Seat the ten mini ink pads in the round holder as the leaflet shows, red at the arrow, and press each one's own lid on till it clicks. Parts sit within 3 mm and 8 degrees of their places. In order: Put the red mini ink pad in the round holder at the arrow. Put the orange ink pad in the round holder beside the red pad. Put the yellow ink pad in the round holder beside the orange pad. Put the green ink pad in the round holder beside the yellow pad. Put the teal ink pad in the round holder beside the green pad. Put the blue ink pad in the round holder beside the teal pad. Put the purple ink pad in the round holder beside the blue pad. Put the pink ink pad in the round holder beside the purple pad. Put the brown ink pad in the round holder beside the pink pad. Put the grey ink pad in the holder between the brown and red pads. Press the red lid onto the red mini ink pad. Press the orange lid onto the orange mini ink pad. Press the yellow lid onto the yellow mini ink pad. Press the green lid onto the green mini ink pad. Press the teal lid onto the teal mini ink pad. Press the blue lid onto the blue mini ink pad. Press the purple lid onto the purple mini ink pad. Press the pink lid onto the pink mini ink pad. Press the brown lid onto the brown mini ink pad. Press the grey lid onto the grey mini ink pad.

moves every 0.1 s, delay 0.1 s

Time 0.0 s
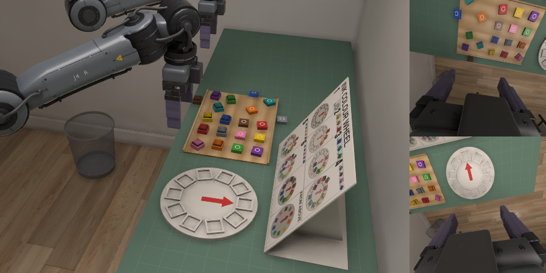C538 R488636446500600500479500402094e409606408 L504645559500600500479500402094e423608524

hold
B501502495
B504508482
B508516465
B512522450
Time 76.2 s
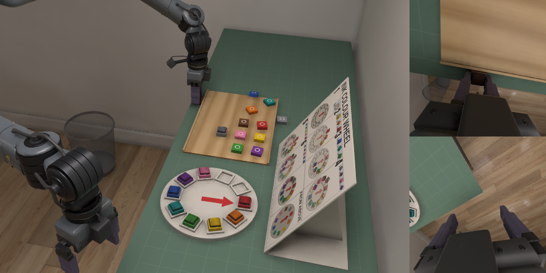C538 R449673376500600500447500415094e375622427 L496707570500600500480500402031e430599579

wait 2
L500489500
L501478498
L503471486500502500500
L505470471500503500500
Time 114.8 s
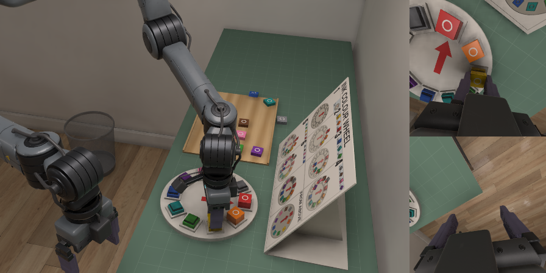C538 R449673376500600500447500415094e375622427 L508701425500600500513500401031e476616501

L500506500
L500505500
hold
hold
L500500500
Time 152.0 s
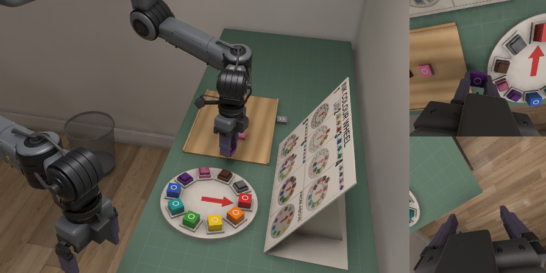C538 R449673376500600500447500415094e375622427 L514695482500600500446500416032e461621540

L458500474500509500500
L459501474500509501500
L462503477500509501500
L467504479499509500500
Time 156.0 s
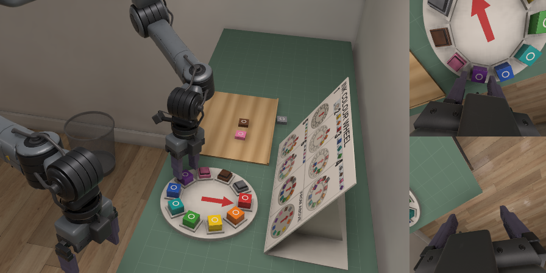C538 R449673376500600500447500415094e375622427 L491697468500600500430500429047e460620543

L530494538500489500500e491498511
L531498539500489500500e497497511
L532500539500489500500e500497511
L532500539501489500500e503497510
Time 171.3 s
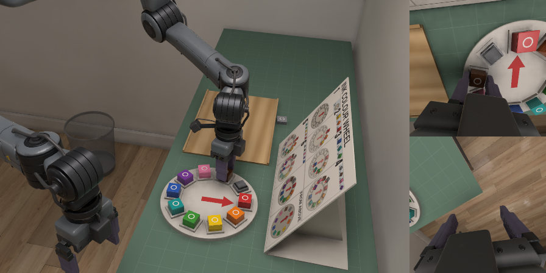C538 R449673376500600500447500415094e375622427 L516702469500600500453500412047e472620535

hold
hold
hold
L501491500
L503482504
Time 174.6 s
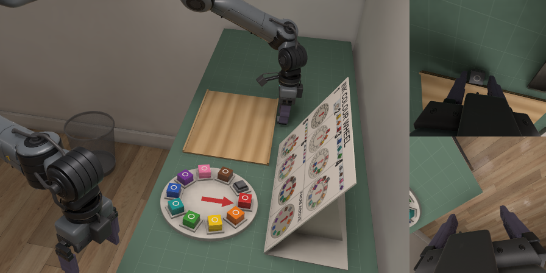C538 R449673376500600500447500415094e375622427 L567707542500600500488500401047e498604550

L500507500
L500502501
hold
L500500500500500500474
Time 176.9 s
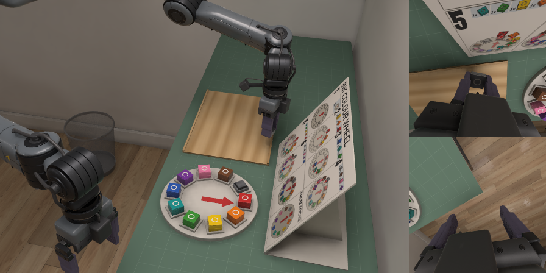C538 R449673376500600500447500415094e375622427 L548694502500600500444500417031e486613543

L475500451500515500500
L476500451500515500500
L476500451500515500500
L477500452499515500500
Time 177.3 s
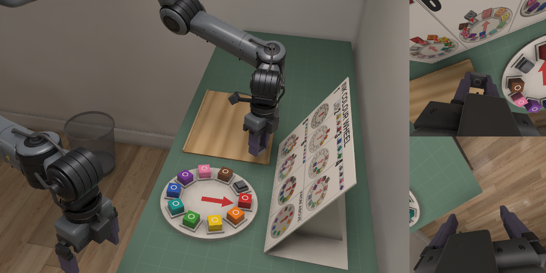C538 R449673376500600500447500415094e375622427 L537694480500600500426500432031e485616533

L478502455499515500500
L480504461500515500500
L486506472500513500500
L491507482500510500500
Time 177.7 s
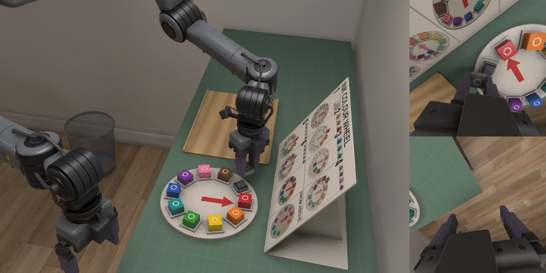C538 R449673376500600500447500415094e375622427 L528696461500600500413500451031e486616525

L496505493
hold
L500501500
hold
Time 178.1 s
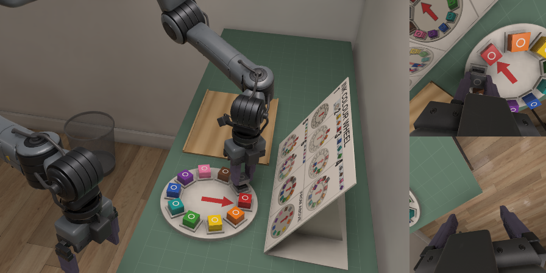C538 R449673376500600500447500415094e375622427 L527697458500600500410500456031e487616524

L500500500
hold
hold
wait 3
L500504501
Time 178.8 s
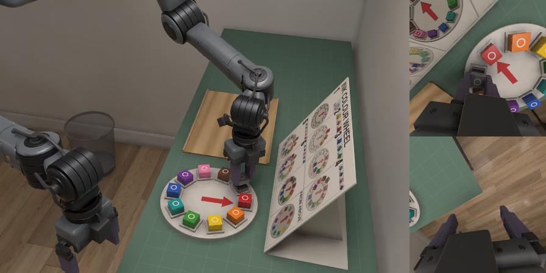C538 R449673376500600500447500415094e375622427 L527697458500600500410500456031e487616524

L500509501
L500510501
L501507500
L501507500
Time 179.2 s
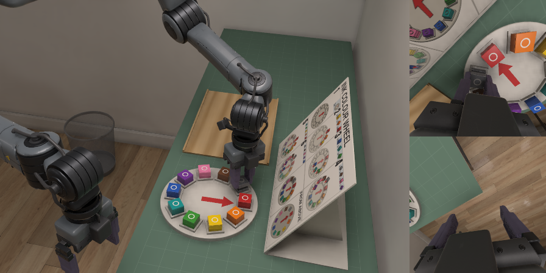C538 R449673376500600500447500415094e375622427 L527701458500600500410500456031e487615524

L500507500
hold
hold
L500499501
L500496501
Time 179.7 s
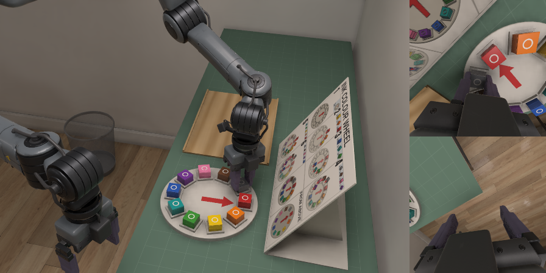C538 R449673376500600500447500415094e375622427 L527702458500600500410500456031e487615524

L501495500
hold
L501499500
hold
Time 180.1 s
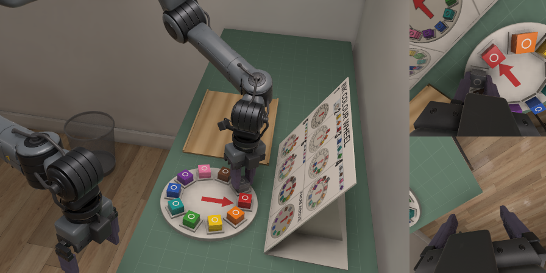C538 R449673376500600500447500415094e375622427 L527701458500600500410500456031e487615524

hold
hold
L500503500500501500515
L500506500
L500505501500500500500
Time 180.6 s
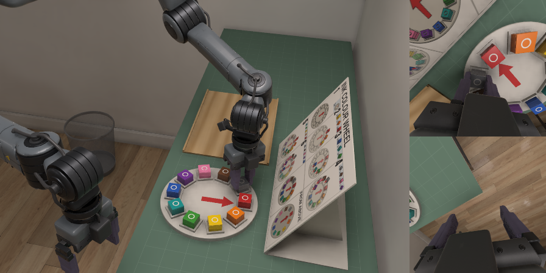C538 R449673376500600500447500415094e375622427 L527702458500600500410500457031e488615524

hold
hold
hold
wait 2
L500490499
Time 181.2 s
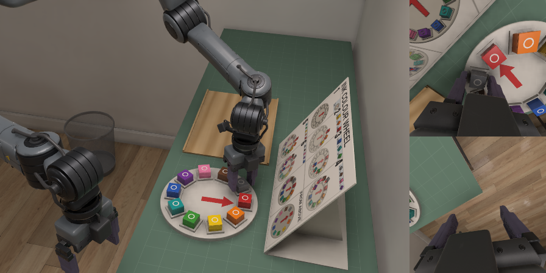C538 R449673376500600500447500415094e375622427 L527703458500600500410500457046e488615524

L500481499
L500486499e486505497
Le477509495
Le475510494
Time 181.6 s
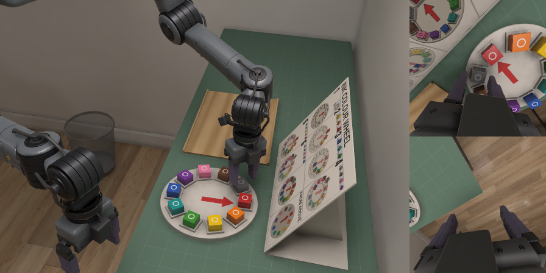C538 R449673376500600500447500415094e375622427 L527697458500600500410500457046e482617523

Le476508495
Le478506496
L500500501e480506497
L500500501e481505497
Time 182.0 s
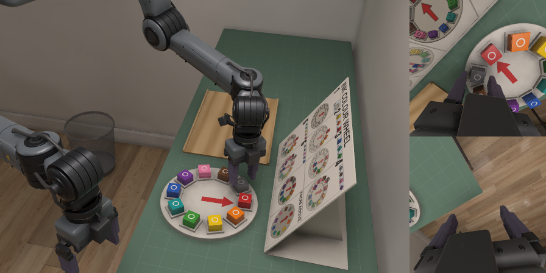C538 R449673376500600500447500415094e375622427 L527697458500600500410500457046e472620521

Le483504497
Le485503497
Le486502497
L499500500500500500534e487501497
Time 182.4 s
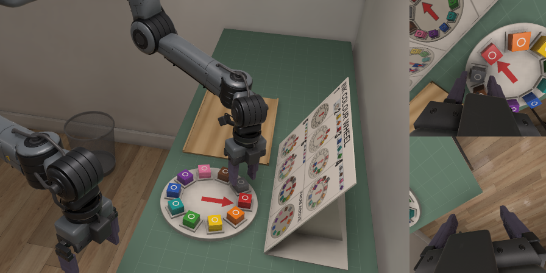C538 R449673376500600500447500415094e375622427 L527697458500600500410500457046e465622519

L495489506e483502503
L489474514
L481470523
L475474530
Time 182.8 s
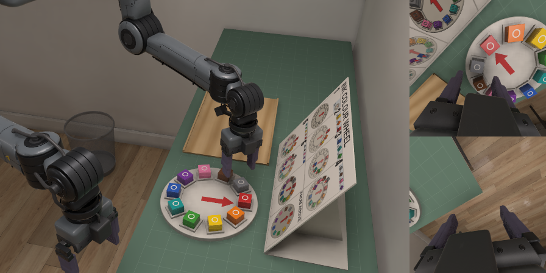C538 R449673376500600500447500415094e375622427 L522688464500600500410500457078e454623522

L472479534
L471482536
L472484534
L475485531
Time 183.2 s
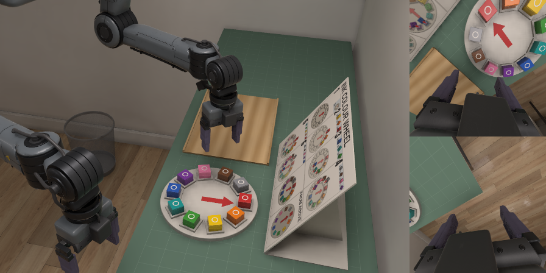C538 R449673376500600500447500415094e375622427 L510680479500600500410500457080e436621530

L480488524
L486492517
L492496509
L497498504
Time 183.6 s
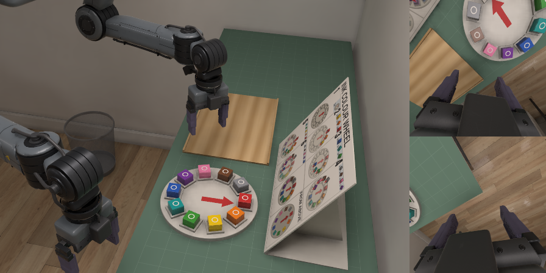C538 R449673376500600500447500415094e375622427 L503676487500600500410500457080e427619533

L500500501
hold
hold
hold
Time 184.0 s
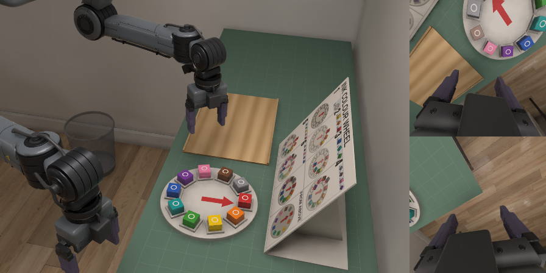C538 R449673376500600500447500415094e375622427 L503676487500600500410500457080e426619533

hold
hold
hold
hold
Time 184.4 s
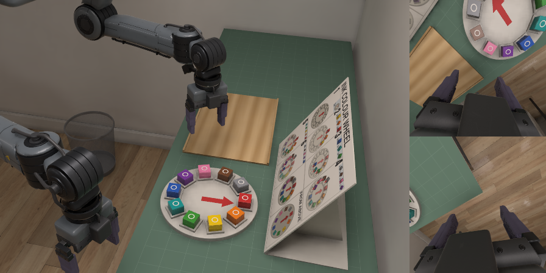C538 R449673376500600500447500415094e375622427 L503676487500600500410500457080e427619533

done
